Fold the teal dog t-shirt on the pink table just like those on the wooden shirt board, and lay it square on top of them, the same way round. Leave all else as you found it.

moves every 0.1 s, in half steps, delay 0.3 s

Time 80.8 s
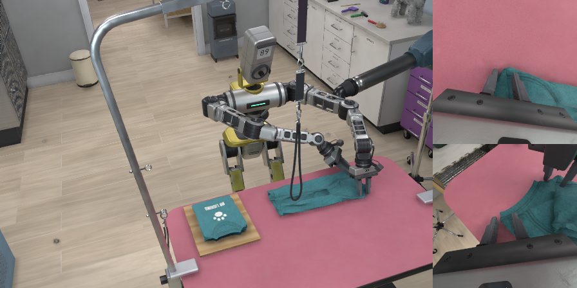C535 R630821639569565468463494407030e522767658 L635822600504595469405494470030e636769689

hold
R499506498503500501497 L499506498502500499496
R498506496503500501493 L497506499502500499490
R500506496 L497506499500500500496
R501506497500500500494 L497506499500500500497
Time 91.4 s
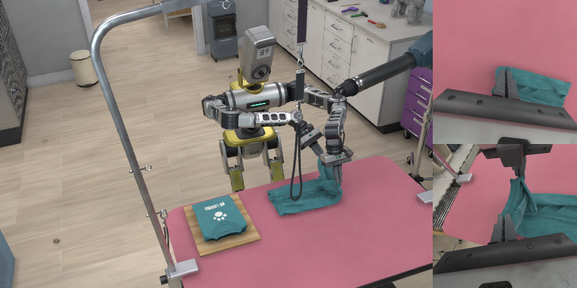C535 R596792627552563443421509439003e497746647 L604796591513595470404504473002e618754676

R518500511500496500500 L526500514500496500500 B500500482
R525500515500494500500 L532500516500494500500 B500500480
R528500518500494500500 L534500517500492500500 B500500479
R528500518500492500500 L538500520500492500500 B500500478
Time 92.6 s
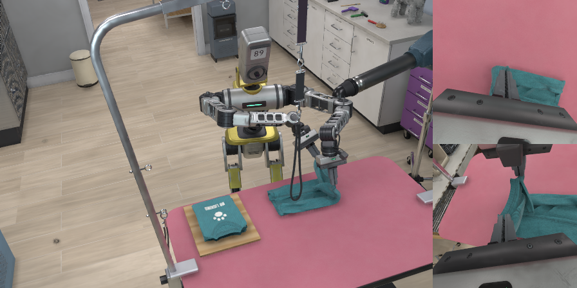C535 R592792625550563440419509442003e493748656 L599796589512595470403504476002e623756670

R531500519500492500500 L538500520500492500500 B500500484
R528500518500494500500 L537500518500492500500 B500500487
R525500515500494500500 L534500517502494499500 B500500489
R521500512500494500500 L529500515502496499500 B500500491
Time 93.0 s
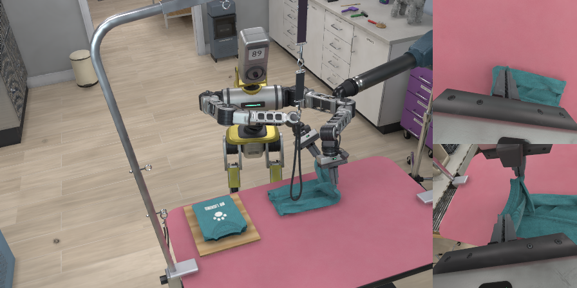C535 R593792625550563441420509441003e493748659 L600796589512594469403504476002e626755669

R516500510 L523500512500496500500 B500500494
R513500509502498499500 L519500509500496500500
R512498508500498500500 L515500509
R510500507500498500500 L511500506500498500500
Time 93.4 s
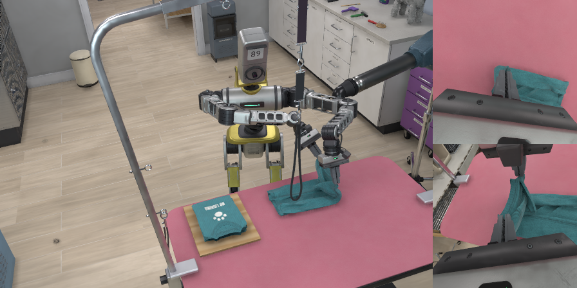C535 R594792626551563442421508440003e494749661 L602796590512595470403505475002e628756669

R506500504500498500500
R503500503 L503500501
hold
hold
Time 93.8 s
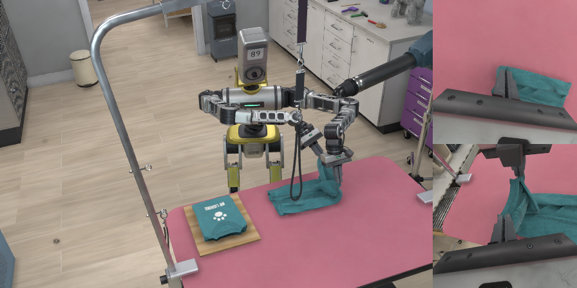C535 R596792627552563442421509439003e496749662 L605796591513595470404505473002e630756671

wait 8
R475500494503514497500 L478500495499500498500
R448498486505528496500 L455500488500500496500
R435498483506534495500 L442498485501502493500
R435500483506534495500 L445500486
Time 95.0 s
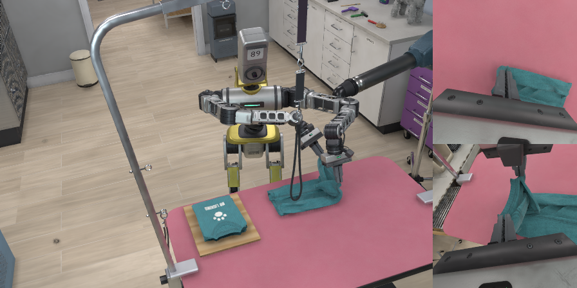C535 R597792628552563443422509439003e496749662 L605796592513595471404505473002e630756671

R438500484506534493500 L448500486500502496500
R438500484506534493500 L448500486500502496500
R441504485508534494500 L446504487501500493500
R441510485508534494500 L448508486501500493500
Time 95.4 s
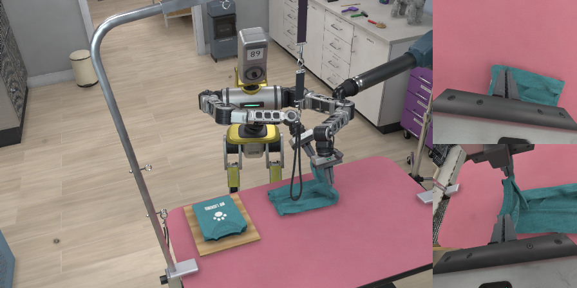C535 R585791625541564435411514458003e490747661 L594795589516594471404508474002e623755665

R441520485506534495500 L445514486501502493500
R438526484506534493500 L445520486499502494500
R441530485506534493500e482506495 L448524486499502494500e451500479
R443532486506534495500 L450524487501502493500
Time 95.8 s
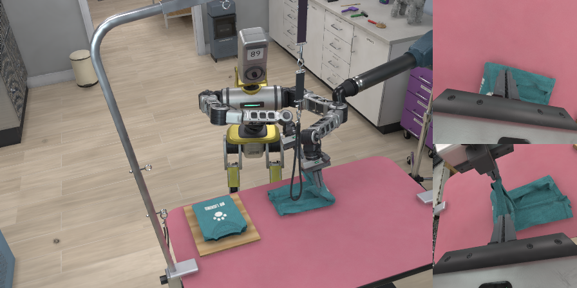C535 R572792622527565430404521482003e485747659 L583796586520594471404513474002e614755660

R448530486506534495500 L452524487501502493500
R448532486507534492500 L453526488501502493500
R450534487507534492500 L456528489501502493500
R453536488506536495500 L457530489501502493500
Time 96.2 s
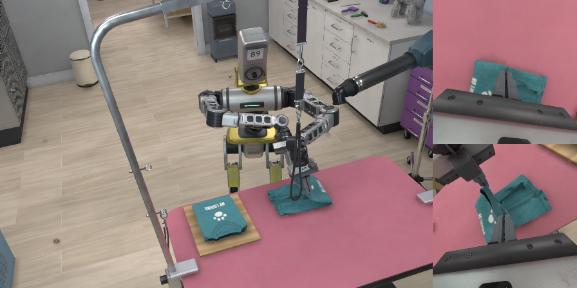C535 R559798618513567427404525507003e481749658 L572801583524593472405518476002e603755655

R455538488506536495500 L457534489499502494500
R460536490506532495500 L460534490499502494500
R473522495505520496500 L477520493500502496500
R490508498 L493506499
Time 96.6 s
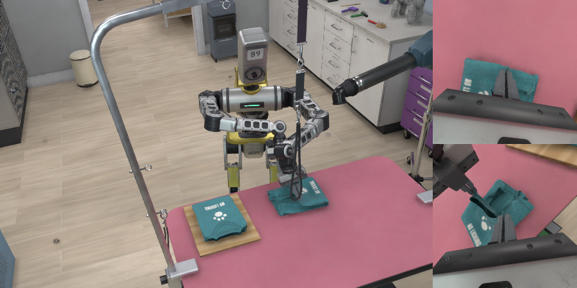C535 R548805616498571429410529532003e479753657 L562807581529592472405523477002e592758652

hold
hold
hold
hold
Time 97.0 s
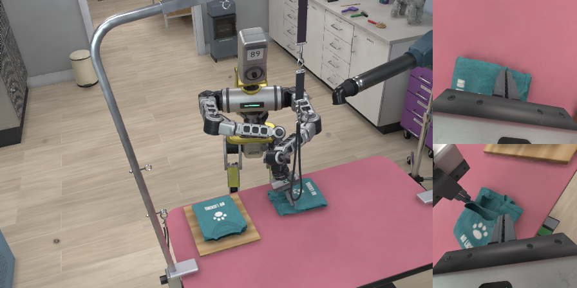C535 R543810614489573433417531547003e478756656 L557811579532591472406526478002e585761651

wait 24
R498502501 L497502499
R488508497 L487508495
R478516495 L475516494
R473518493 L471520494
R475518494 L473518495
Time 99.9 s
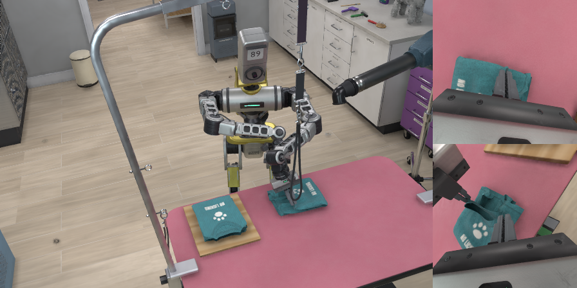C535 R543811614489573432417531546003e478756656 L557811579531591472406526478002e585761651

R478516495 L476516496
R480516496 L478516495
R481514498 L482514495
R484512499 L486512498
